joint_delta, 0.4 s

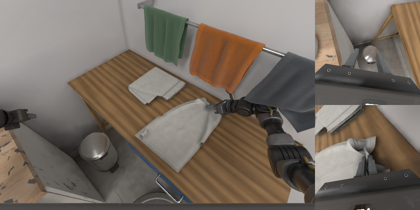R joints 30 27 -7 59 -62 -19 32, 645 -307 838, 52 53 -67, 56 -80 -21, 7. L joints 5 49 23 100 -82 -49 95, 483 606 959, 54 21 -82, 36 -93 0, 50. Torso joints 830. Base. Head 0 52. Camera 124 0 1519, 61 0 -79, 0 -100 0

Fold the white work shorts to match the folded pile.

R503552383558550559590497 L499500501500502500498500 B500500500
